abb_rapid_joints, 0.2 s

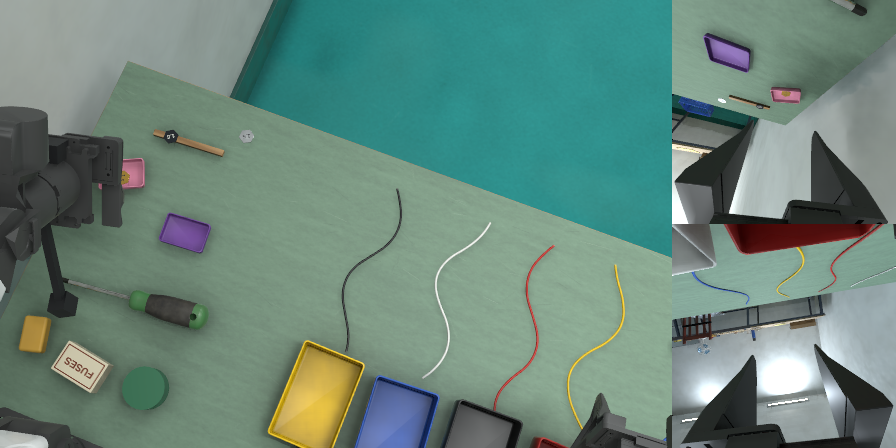R joints -2 -45 157 0 85 -4, 352 -300 123, 93 5 -38, -6 100 -3, 75. L joints -13 -14 123 36 90 0, 364 369 111, 56 12 -82, -23 97 -1, 75. Camera 236 1 975, 23 9 -97, 36 -93 0
T_ROB_R: MoveAbsJ [-2.2,-45.2,157.0,0.4,85.2,-3.7], vmax, fine, tool0;
T_ROB_R: g_MoveTo 75.0;
T_ROB_L: MoveAbsJ [-12.9,-13.8,123.1,35.8,89.8,0.3], vmax, fine, tool0;
T_ROB_L: g_MoveTo 75.0;

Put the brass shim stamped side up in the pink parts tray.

Stop;
